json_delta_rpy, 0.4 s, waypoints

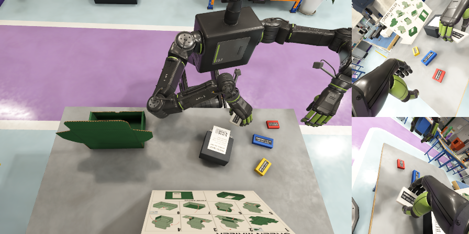R 397 -48 869, 1 1 -100, 70 72 1, 45, tips 15 16 124, 21 76 125, 4 76 125, -13 76 122, -27 74 109. L 495 196 951, 0 0 -100, -69 73 0, 51, tips 15 -14 124, 21 -80 125, 4 -80 125, -13 -80 121, -28 -83 109. Base. Camera 729 -443 1657, -45 13 -89, 25 97 2

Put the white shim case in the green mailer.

{"right": {"position": {"x": -13.6, "y": -95.7, "z": 33.5}, "rotation": {"roll": 0.1, "pitch": -0.3, "yaw": -9.4}, "grip": 0.31, "thumb": {"thumb_x": -0.8, "thumb_y": 20.0, "thumb_z": -4.0}, "index": {"index_x": 0.0, "index_y": -11.0, "index_z": -2.0}, "middle": {"middle_x": 0.2, "middle_y": -5.0, "middle_z": -1.1}, "ring": {"ring_x": 0.0, "ring_y": -3.0, "ring_z": -1.0}, "little": {"little_x": 0.0, "little_y": -0.2, "little_z": 0.0}}, "left": {"position": {"x": -0.7, "y": -1.4, "z": 0.6}, "rotation": {"roll": 0.1, "pitch": 0.0, "yaw": 0.0}, "grip": 0.54, "thumb": {"thumb_x": 0.1, "thumb_y": 0.1, "thumb_z": 0.0}, "index": {"index_x": 0.0, "index_y": -0.2, "index_z": 0.0}, "middle": {"middle_x": 0.0, "middle_y": -0.1, "middle_z": 0.0}, "ring": {"ring_x": 0.0, "ring_y": -0.2, "ring_z": 0.0}, "little": {"little_x": 0.0, "little_y": -0.2, "little_z": 0.0}}, "base": {"forward": 0.0, "left": 0.1, "turn_left": 0.0}}
